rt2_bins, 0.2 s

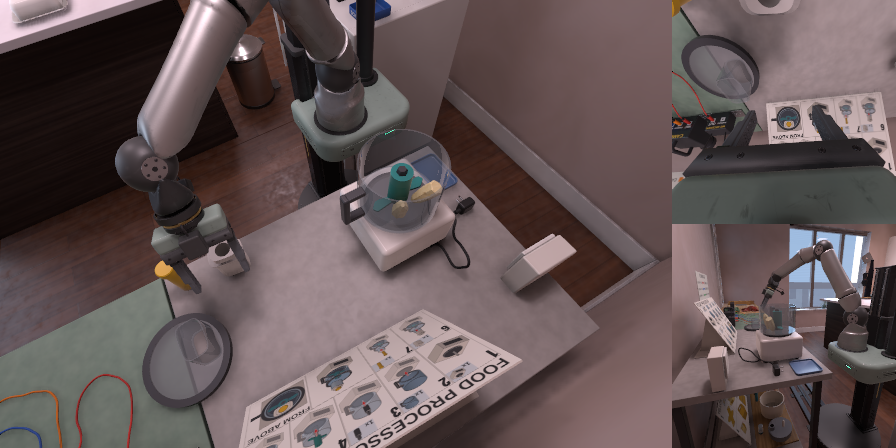R 440 -461 201, 46 -2 -89, 6 100 0, 80. Base. Camera 735 -347 747, -45 19 -87, 48 88 -6

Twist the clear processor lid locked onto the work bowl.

0 132 95 109 128 127 136 69 128 128 128
